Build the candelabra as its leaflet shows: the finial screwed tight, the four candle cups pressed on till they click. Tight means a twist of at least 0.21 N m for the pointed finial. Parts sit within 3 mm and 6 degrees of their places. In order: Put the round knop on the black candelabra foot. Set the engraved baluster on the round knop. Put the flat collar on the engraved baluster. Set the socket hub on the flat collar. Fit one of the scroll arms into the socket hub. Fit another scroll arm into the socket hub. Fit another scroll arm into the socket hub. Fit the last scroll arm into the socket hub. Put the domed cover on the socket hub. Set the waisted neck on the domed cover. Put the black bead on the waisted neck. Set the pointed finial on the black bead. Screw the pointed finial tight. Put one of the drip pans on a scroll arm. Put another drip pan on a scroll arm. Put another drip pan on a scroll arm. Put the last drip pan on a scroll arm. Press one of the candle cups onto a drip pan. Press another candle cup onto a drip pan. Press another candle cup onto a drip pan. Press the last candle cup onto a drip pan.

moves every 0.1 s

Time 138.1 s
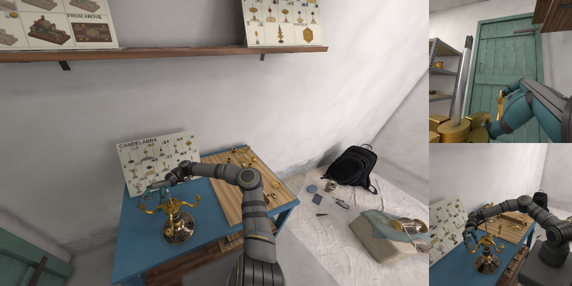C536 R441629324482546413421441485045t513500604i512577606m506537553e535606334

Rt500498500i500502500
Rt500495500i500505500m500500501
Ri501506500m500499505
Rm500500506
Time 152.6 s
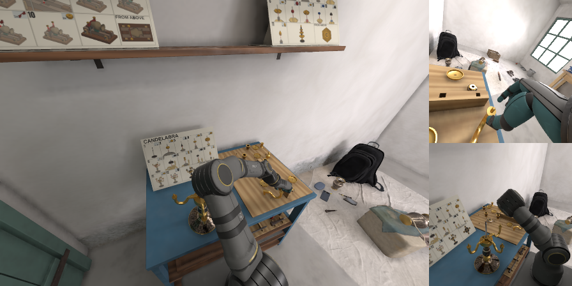C537 R585656361519595526592492463021t513516605i513562606m505537562e498575311

R505520501
R502513500
hold
R500503500
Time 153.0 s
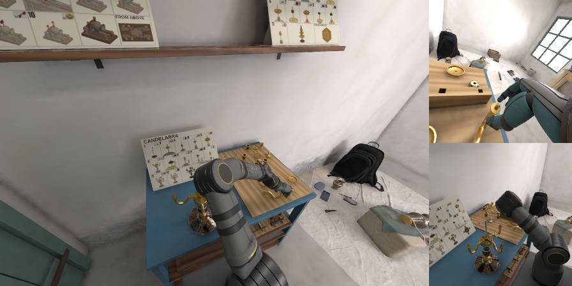C537 R585660361519595526592492463021t513516605i513562606m505537562e499578314

hold
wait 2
Rt500503500i500496500
Rt500506500i500494500
Ri500494500
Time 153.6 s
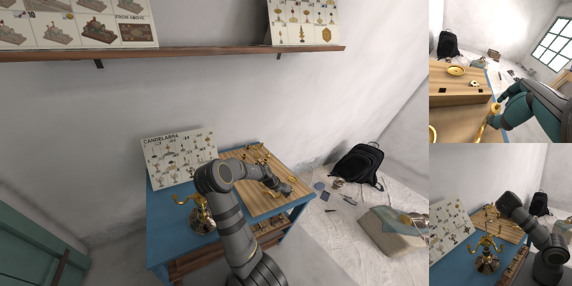C537 R585660361519595526592492463017t513518605i513560606m505537562e499578315

Rt500505500i500494500
Rt500504500i500494500
Rt499504500i500494500
Rt500504500i501493500
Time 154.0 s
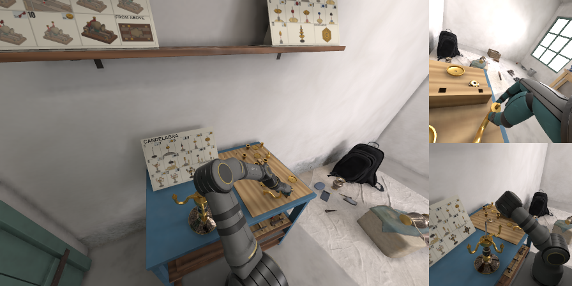C537 R585660361519595526592492463009t513523605i513554606m505537562e499578315

Rt500505499i501493498
Rt502515495i503484494m500500498
Rt503524490i505476488m500500497
R499497501t503527489i505475488
